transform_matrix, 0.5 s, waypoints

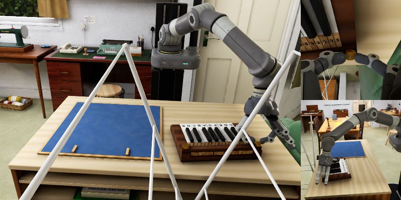R 786 315 66, 21 5 -98, 2 100 6, 16, tips 0 -22 158, 30 109 169, 0 18 160, -30 109 169. Base. Camera 1553 -67 570, -91 -3 -42, -4 100 3
matrix: -0.978 0.021 0.209 0.786 0.032 0.998 0.051 0.315 -0.208 0.056 -0.977 0.066; gripper: 0.016; thumb: 0.000 -0.022 0.158; index: 0.030 0.109 0.169; middle: 0.000 0.018 0.160; ring: -0.030 0.109 0.169
base: 0.000 0.000 0.000

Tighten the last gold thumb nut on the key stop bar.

matrix: -0.592 0.788 0.168 0.787 0.778 0.613 -0.135 0.315 -0.209 0.051 -0.977 0.064; gripper: 0.002; thumb: 0.000 -0.014 0.154; index: 0.030 0.099 0.174; middle: 0.000 0.004 0.153; ring: -0.030 0.099 0.174
